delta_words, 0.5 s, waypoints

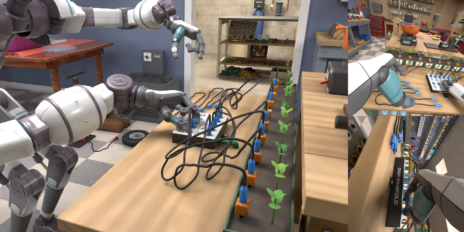R 60 361 854, 67 44 -60, 73 -24 64, 0, tips 19 45 132, 27 69 137, 9 56 78. L 57 216 1208, -6 76 -65, -100 0 9, 50, tips 21 -9 153, 21 -106 154, 8 -54 93. Base. Camera 409, 0 37 93, 100 0 0

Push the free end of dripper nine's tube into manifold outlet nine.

R left 3 up 2 away 1 tipaway 0t500499500i500500500m500500500 L right 37 down 44 near 32 tipaway 1 cw 2 tipleft 4 close 1t501500500i500500500m500500500 B500500500
